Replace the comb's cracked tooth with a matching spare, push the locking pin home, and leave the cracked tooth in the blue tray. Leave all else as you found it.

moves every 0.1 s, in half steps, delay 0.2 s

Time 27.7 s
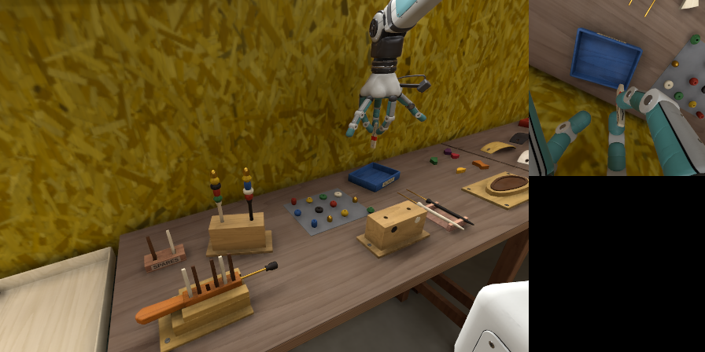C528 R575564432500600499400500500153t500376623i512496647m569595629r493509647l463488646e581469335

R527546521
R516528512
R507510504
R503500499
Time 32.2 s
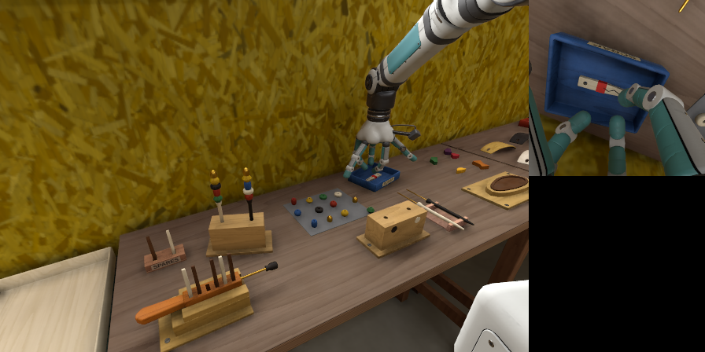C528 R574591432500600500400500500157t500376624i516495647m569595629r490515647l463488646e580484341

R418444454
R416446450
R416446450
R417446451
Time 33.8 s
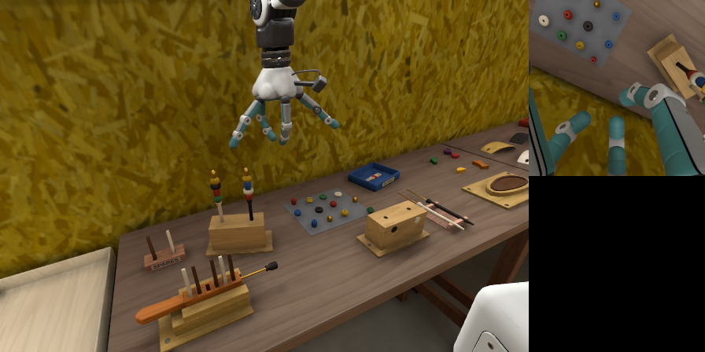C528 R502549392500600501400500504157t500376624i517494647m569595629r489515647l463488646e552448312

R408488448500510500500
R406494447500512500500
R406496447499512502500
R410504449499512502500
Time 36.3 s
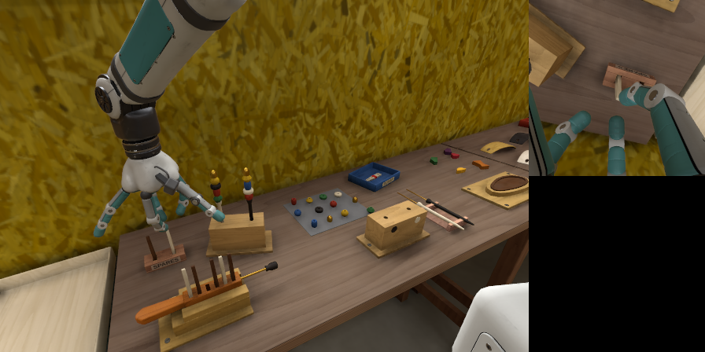C528 R442579360500600500402500522157t500376624i517494647m569595629r489515647l463488646e519475304

R504534498
R504526498
R504520498
R503514499
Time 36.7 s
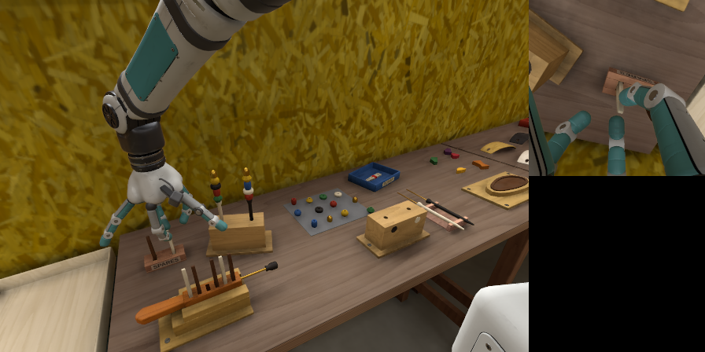C528 R443586360500600500402500522157t500376624i517494647m569595629r489515647l463488646e518479305

R501508498
hold
hold
hold
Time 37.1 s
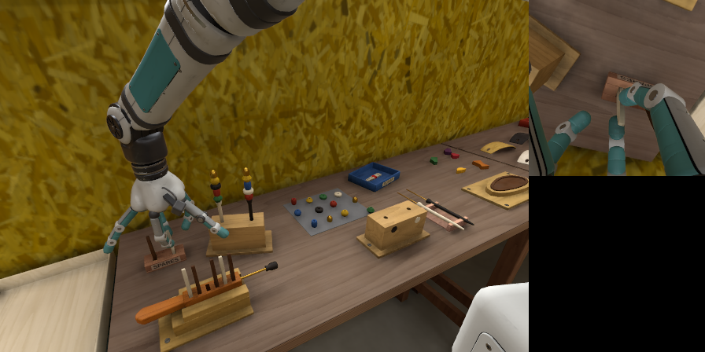C528 R443590360500600500402500522157t500376624i517494647m569595629r489515647l463488646e517481306

Ri495502500r504495500
hold
hold
hold
Ri498501499
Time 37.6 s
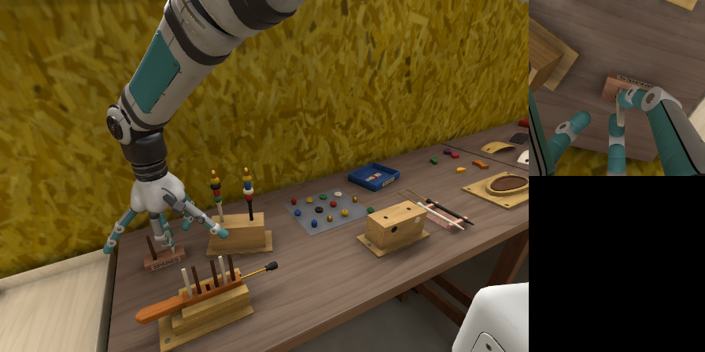C528 R443590360500600500402500522154t500376624i514496647m569595629r492511647l463488646e517481306

Ri497501499r502498499
Ri495501499
Ri495501498r503497498
Ri494502498r504497497
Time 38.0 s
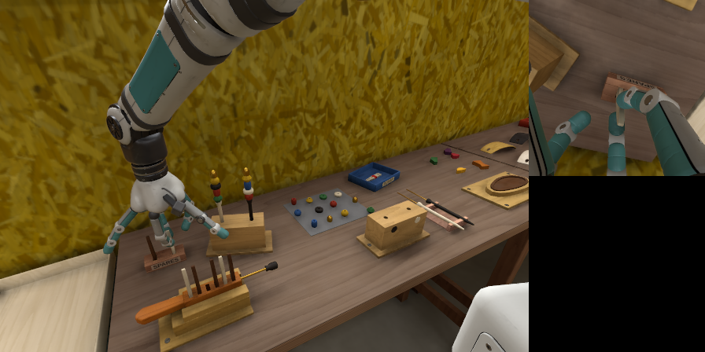C528 R443590360500600500402500522153t500376624i512496647m569595629r492510647l463488646e517481306

Ri495502497
Ri496503497r505497496
hold
R504496498
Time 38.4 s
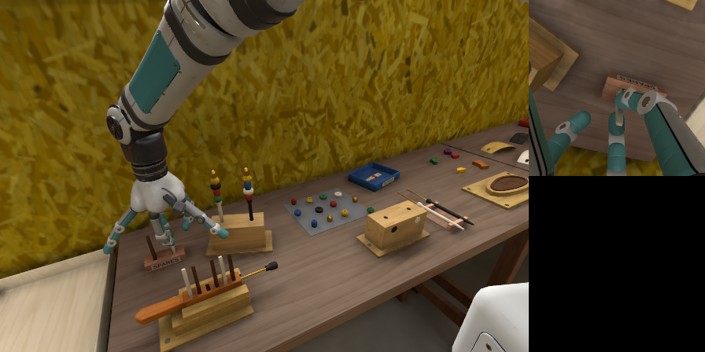C528 R443590360500600500402500522153t500376624i511495647m569595629r492510647l463488646e517481306

R504490498
R503482499
R501474498
R501470498
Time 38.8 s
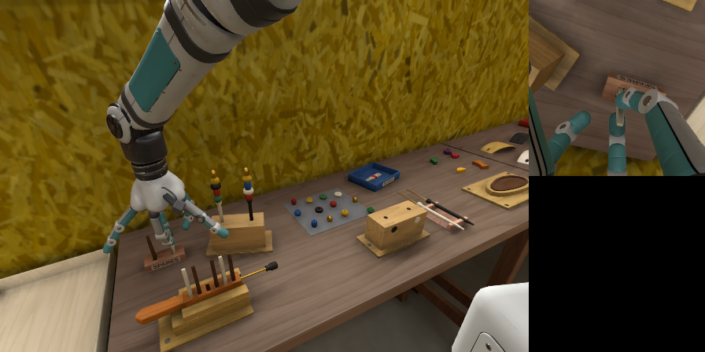C528 R443589360500600500402500522153t500376624i511496647m569595629r493510646l463488646e517481306

R502464497
R504460498
R504464498
R503474499
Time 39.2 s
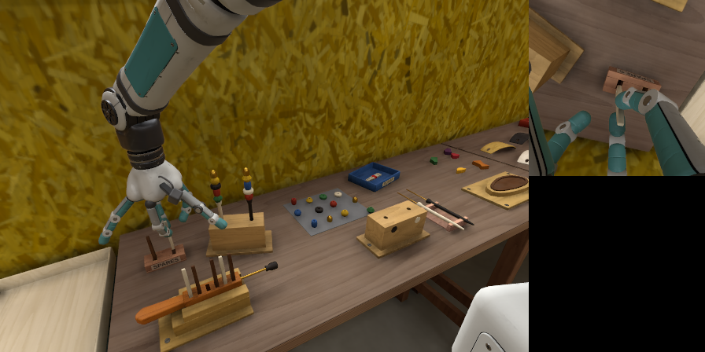C528 R443583360500600500402500522153t500376624i511496647m569595629r493510646l463488646e518478305

R501488498
R501494498
hold
hold
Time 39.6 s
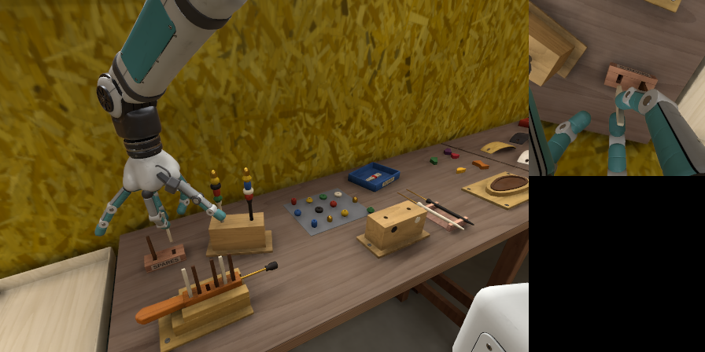C528 R443579360500600500402500522153t500376624i511496647m569595629r493510646l463488646e519475305

R509492489
R518484481
R533474464
R546472450498502499500
R558476441497504498500
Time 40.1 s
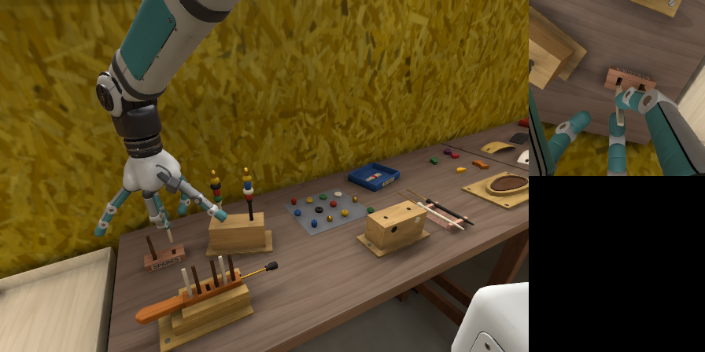C528 R444578359500600500402500522153t500376624i511496647m569595629r493510646l463488646e520472303

R565486438495506497500
R565496438495508497500
R560500442495508497500
R544502454494506499500
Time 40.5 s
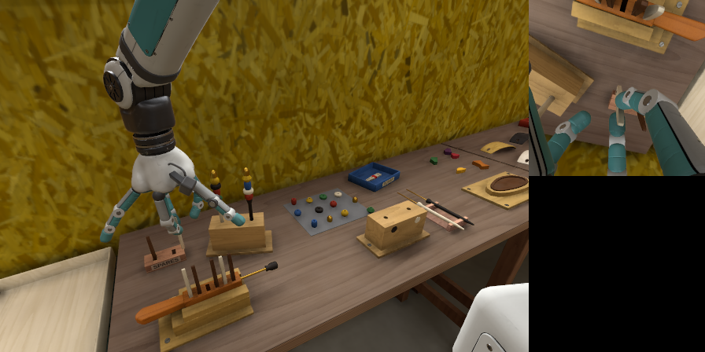C528 R455573347501600498403501524153t500376624i511496647m569595629r493510646l463488646e527457298

R529504464
R520504470
R519504472
R517504471
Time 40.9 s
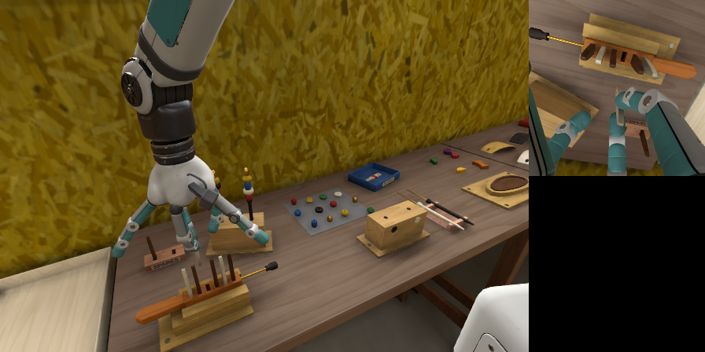C528 R465574337501600495404503529153t500376624i511496647m569595629r493510646l463488646e531449294

R516506470
R512504472
R512504477498502499500
R508502486
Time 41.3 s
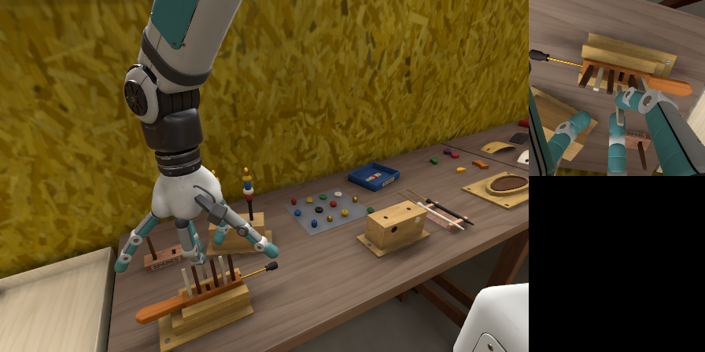C528 R468576331501600495404503528153t500376624i511496647m569595629r493510646l463488646e532447291

R503500495500500500500
hold
hold
R504502498
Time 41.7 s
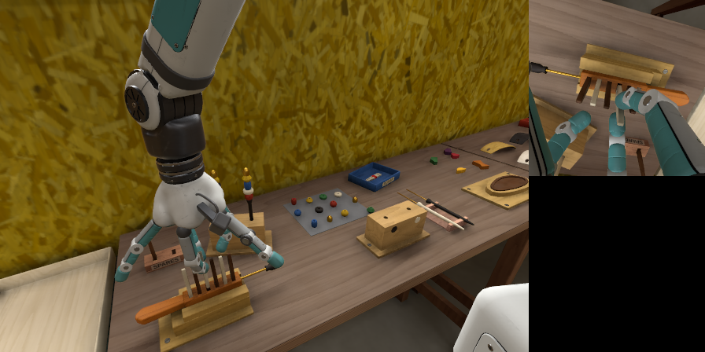C528 R469576328502600494404503529153t500376624i511496647m569595629r493510646l463488646e533446290

R502506497
R502508497
R501506498
R503502499502500501500
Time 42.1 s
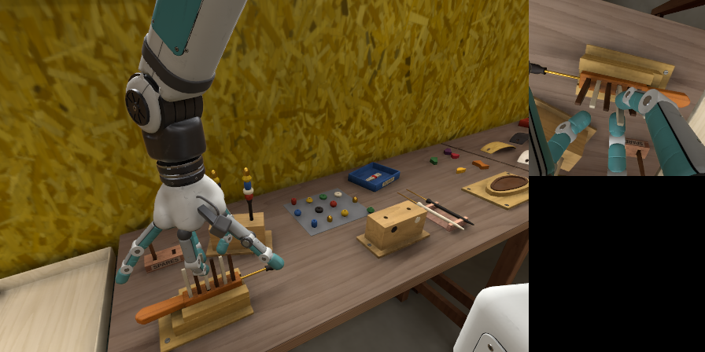C528 R469578328502600494404503529153t500376624i511496647m569595629r493510646l463488646e532446290

hold
R502498497
hold
hold
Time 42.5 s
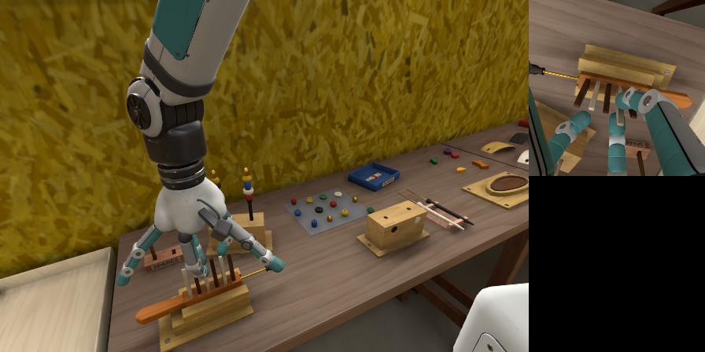C528 R469578328502600495404503529153t500376624i511496647m569595629r493510646l463488646e532447290

R503502499
R503506499
R503510499
R501510498
